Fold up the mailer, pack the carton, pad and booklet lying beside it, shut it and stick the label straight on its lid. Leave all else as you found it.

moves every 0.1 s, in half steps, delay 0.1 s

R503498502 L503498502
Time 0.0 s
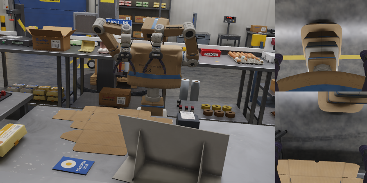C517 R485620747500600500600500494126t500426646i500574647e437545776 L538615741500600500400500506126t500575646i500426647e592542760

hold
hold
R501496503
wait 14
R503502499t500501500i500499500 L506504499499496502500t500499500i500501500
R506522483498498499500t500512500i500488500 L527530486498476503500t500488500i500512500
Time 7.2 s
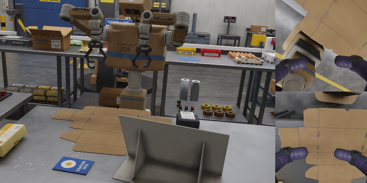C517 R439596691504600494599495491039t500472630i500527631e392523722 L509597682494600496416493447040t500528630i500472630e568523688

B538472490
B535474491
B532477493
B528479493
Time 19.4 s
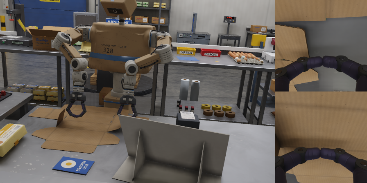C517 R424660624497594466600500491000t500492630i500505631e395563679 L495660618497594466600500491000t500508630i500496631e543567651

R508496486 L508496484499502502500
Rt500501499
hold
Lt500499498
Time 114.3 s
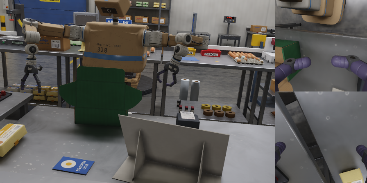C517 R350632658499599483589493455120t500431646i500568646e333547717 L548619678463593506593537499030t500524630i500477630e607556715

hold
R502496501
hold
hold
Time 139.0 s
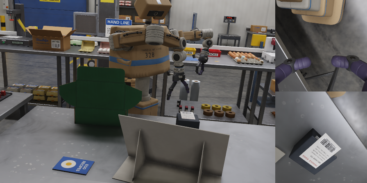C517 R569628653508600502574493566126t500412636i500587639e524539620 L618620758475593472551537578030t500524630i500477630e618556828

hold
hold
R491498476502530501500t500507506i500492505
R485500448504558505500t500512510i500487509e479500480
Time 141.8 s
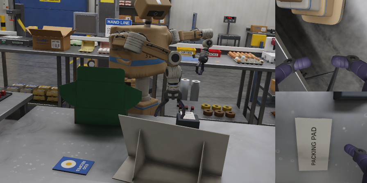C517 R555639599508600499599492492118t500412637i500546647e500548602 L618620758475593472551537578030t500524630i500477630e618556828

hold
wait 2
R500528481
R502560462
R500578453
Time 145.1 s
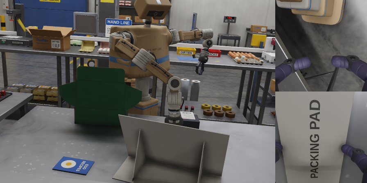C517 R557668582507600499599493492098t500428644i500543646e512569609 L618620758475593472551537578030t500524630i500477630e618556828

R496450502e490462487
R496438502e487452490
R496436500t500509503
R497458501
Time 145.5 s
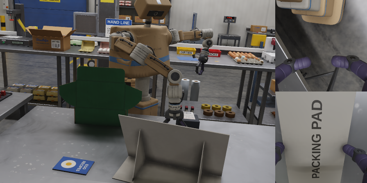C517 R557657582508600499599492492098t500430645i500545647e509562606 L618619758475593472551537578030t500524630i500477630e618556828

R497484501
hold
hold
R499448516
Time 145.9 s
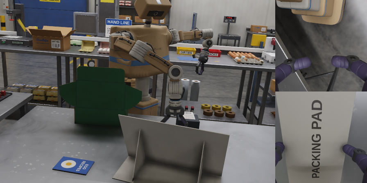C517 R557654582508600499599492492098t500430645i500545647e508558605 L618620758475593472551537578030t500524630i500477630e618556828

R503398533501498498500
R505376538
R504376540503498499500
R504378540503500499500e493426512
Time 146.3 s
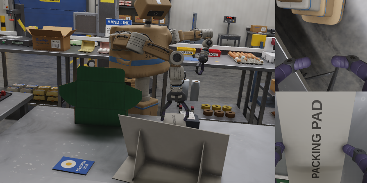C517 R558634588509600499599491493098t500430645i500545647e503548604 L617619758475593472551537578030t500524630i500477630e618556828

R504378543503500499500e495420520
R505378545504502500500e497416528
R503380549e501416536
R505378553503504499500e501412545
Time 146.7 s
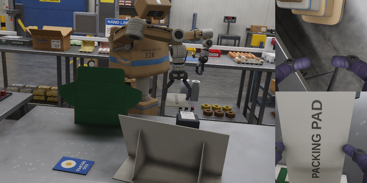C517 R560609597510600501599490492098t500430645i500545647e501531607 L618619758475593472551537578030t500524630i500477630e618556828

R504382554503504499500e502418550
R503386556504508500500e503424556
R503388560504512500500e503426563
R499392570504522500500e499430567
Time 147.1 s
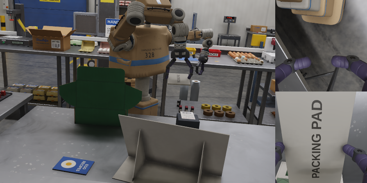C517 R561585609510599502599490487098t500430645i500545647e499514617 L618620758475593472551537578030t500524630i500477630e618556828

R494408571503530502500e498442564
R492444547503522502500e501468540
Re505492515
R498498499
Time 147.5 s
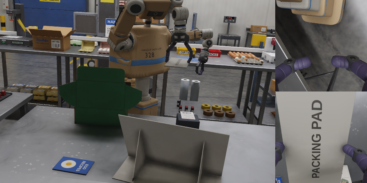C517 R561569621510599502595491471098t500430645i500545647e498501629 L618620759475593472551537578030t500524630i500477630e618556828

hold
hold
B495503495
B485507485
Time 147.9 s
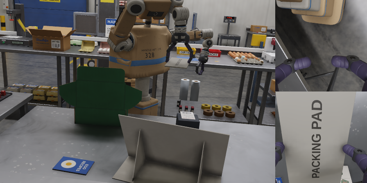C517 R561569620510599503595491471098t500430645i500545647e498501629 L618620758475593472551537578030t500524630i500477630e618556828

B475512475
B466516466
B457521457
B450525449
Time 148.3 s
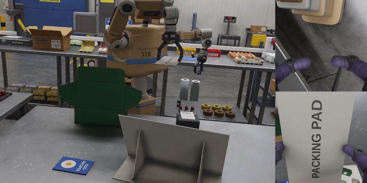C517 R547569629510599502593491464098t500430645i500545647e487501640 L615619762473593474557537573030t500524630i500477630e620557831

B445528445
Rt500508502 B442530442
B443530442
B442530441
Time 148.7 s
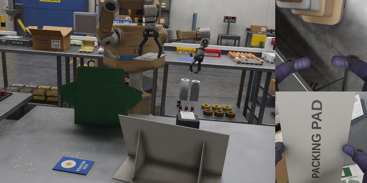C517 R521569650510599500586491449098t500430645i500545647e465501670 L610619770469593479568537563030t500524630i500477630e626556837

B445528444
B451525450
B458521457
B465517465
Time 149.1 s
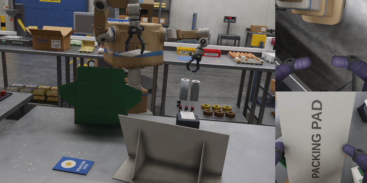C517 R501569674510599498576491436098t500430645i500545647e448502703 L607619778466593484578537551030t500524630i500477630e634556841

B474513474
B485508485
hold
hold
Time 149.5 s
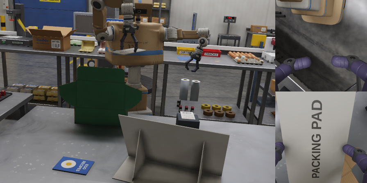C517 R493569685510599498572491431098t500430645i500545647e442502721 L606619782465593486581537546030t500524630i500477630e639556843

hold
hold
hold
hold
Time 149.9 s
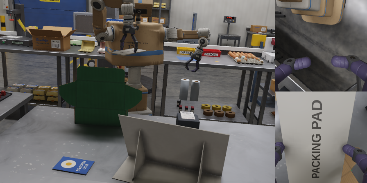C517 R493569684510599498572491431098t500430645i500545647e442502721 L607620781465593486581537546030t500524630i500477630e639556843

hold
hold
hold
hold
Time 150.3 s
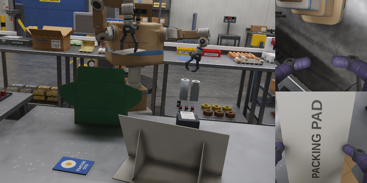C517 R493569685510599498572491431098t500430645i500545647e441502721 L607620781465593486581537546030t500524630i500477630e638556843

R486536501502528501500
R471576494503552502500
R454598479504556505500
R445600464502546504500
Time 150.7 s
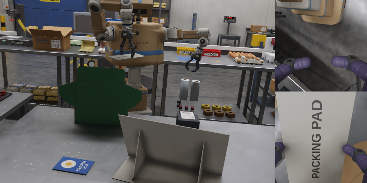C517 R491577684508600498558493419098t500430645i500545647e438506716 L607620782465593486581537546030t500524630i500477630e638556843

R440602456501540503500e470554461
R439596453501536503500
R437596450501534503500
R437594445499530502500
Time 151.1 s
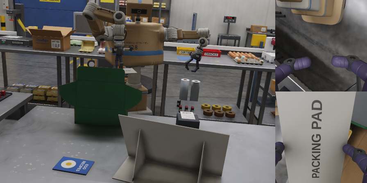C517 R477602673504600498527497404098t500430645i500545647e431518708 L607620782465593486581537546030t500524630i500477630e638556843

R435592441498528503500e483574466
R433588440498528503500e487580468
R433586440499528502500
R439580443499524502500e504572479
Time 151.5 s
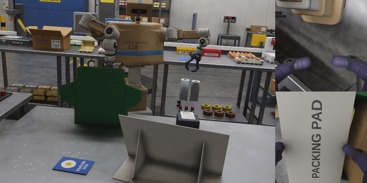C517 R466620662502600497508497400098t500430645i500545647e427533701 L607619781465593486581537546030t500524630i500477630e638556843

R461548464498514503500
R484518488
hold
R501494503498500499500
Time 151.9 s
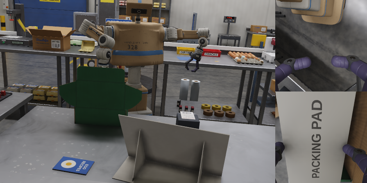C517 R457632654500600497496497400098t500430645i500545647e428543698 L606619781465593486581537546030t500524630i500477630e638556843

R498498499
R499522490
R500544481
R501552479e526548488
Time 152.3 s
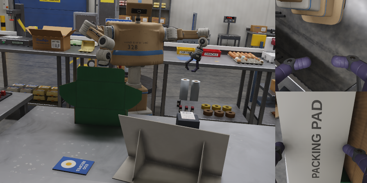C517 R458635652500600497496497400098t500430645i500545647e428544697 L606619782465593486581537546030t500524630i500477630e638556843

R501546484498500499500
R498540492
R498534496
R497530501e509534496
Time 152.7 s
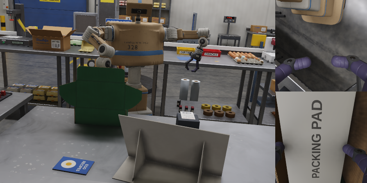C517 R458645649500600496496496400098t500430645i500545647e433553696 L606620781465593486581537546030t500524630i500477630e638556843

R499526502
R498516503
hold
hold
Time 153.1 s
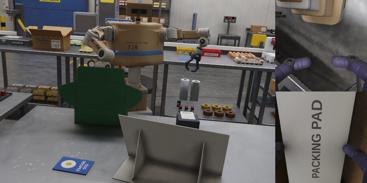C517 R458650649500600496496496400098t500430645i500545647e434558696 L606619781465593486581537546030t500524630i500477630e638556843

hold
Rt500504501i500493500
Rt500501500i500501500
Rt500498500i500502500
Rt500496500i500504500
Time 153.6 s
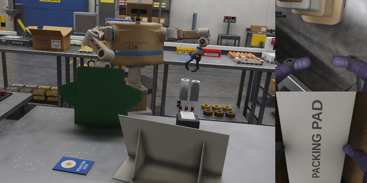C517 R458650649500600496496496400099t500430645i500546647e434558696 L606620781465593486581537546030t500524630i500477630e638556843

Rt500492499i500517500
Rt500498500i500519500
Rt500505501
Rt500510501i500506499
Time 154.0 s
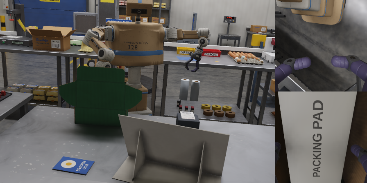C517 R458650649500600496496496400120t500425645i500562647e434558696 L606620781465593486581537546030t500524630i500477630e638556843

R499492502t500508501
R499484502
R498470503t500502500
R496456507
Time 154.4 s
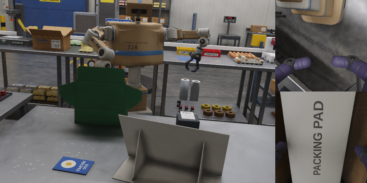C517 R458648649500600496496496400114t500434646i500565646e434557696 L606620781465593486581537546030t500524630i500477630e638556843

R498442515
R500436531
R499446532
R497472520
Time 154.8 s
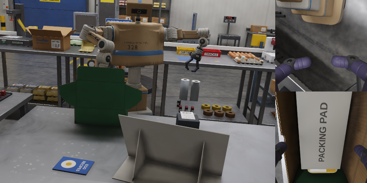C517 R458636653501600495496495400113t500435646i500565646e428550697 L606620781465593486581537546030t500524630i500477630e638556843

hold
hold
hold
hold
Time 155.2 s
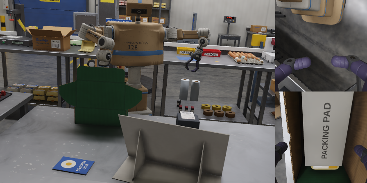C517 R458634654500600496496496400113t500435646i500565646e426548697 L606620781465593486581537546030t500524630i500477630e638556843

R498498503
Lt500510506i500490507
Lt500536511i500464513
Lt500560504i500437505
Lt500562491i500434492
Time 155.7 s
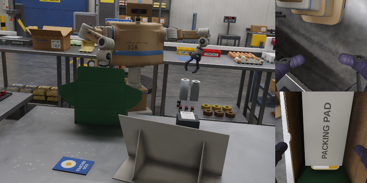C517 R458634654500600496496496400113t500435646i500565646e426548697 L606620781465593486581537546073t500546640i500456642e638556843

Lt500542487i500456487
Lt500519490i500477488
Lt500508495
hold
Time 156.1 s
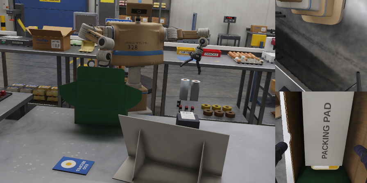C517 R458634654500600496496496400113t500435646i500565646e426548697 L606620781465593486581537546126t500599628i500399630e638556843

R494498510501500498500 L501502506498500499500t500494505i500506504
R474494550501500487500e425496519 L525528525493504489500t500488509i500514508
R455490592504500474500e360502545 L548552544485506479500t500489509
R443484615505500468500e345510569 L564556560484506476500t500495504i500508505e459510585
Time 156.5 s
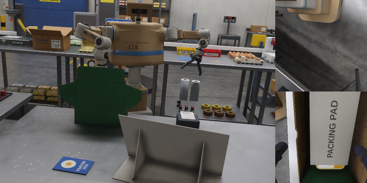C517 R455634660506600497496497400113t500435646i500565646e420548699 L611624784470594484584535543126t500593634i500407635e637558847

R442480617506498471500 L572546566487506476500t500497502i500503502e454492579
R446476615507498474500 L583536567492506479500t500498501i500508504e461474567
R451472611509498475500 L588528563493504481500t500501500i500502501e461466551
R456470614511498479500 L588522566496504483500t500498501i500507503
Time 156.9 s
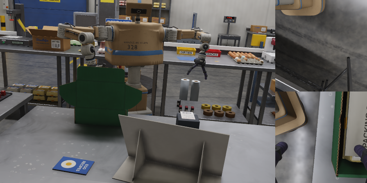C517 R444630685526596500496501400113t500435646i500565646e388551716 L627634798483596476590525536126t500588637i500415639e628557864

R464464616512498484500 L588514571498504485500t500493504i500511505
R483462619517498492500 L588510575499504486500t500499501i500497499
R502462612520498498500 L582508569500502488500i500493497
R506476570516498501500 L551504543
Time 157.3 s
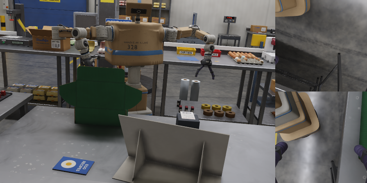C517 R438622709536593508498510401113t500435646i500565646e374556736 L645637813491596475593517533126t500586639i500418641e622553871

L518500516500500496500
R500498504
hold
L497498501500500500500
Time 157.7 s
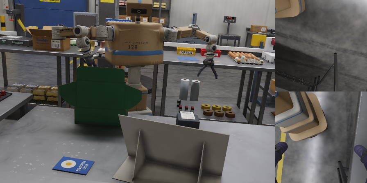C517 R439620715535593513498515401113t500435646i500565646e373557738 L650638816494597475593515533126t500588638i500412638e621552872

L499498502
hold
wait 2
R500498500
L498498499
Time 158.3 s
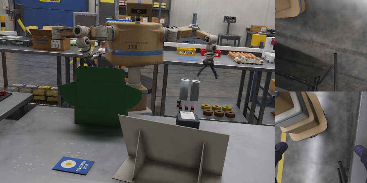C517 R439620715535593514499515401113t500435646i500565646e373557737 L650638816493597475593515533126t500588638i500412638e621552872

hold
hold
hold
B500500499
B502501495
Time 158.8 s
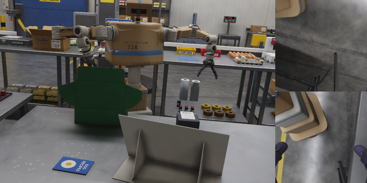C517 R439620715535593514498515401113t500435646i500565646e373557737 L650638816493597475593515533126t500588638i500412638e621552871

B504501490
B505502484
B507503478
B509503472
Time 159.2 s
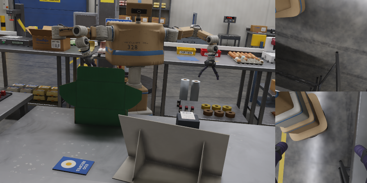C517 R438620716536593513496515401113t500435646i500565646e372557740 L651638811493597475594515530126t500588638i500412638e624552867

R500498500 B511503468
B513504463
B514505458
B516506453
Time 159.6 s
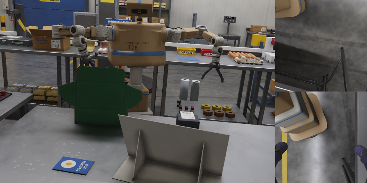C517 R432620719537593509485515402113t500435646i500565646e370557749 L655638790490597476597515520126t500588638i500412638e633552851

B518506447
B519506442
B520507439
B522507436
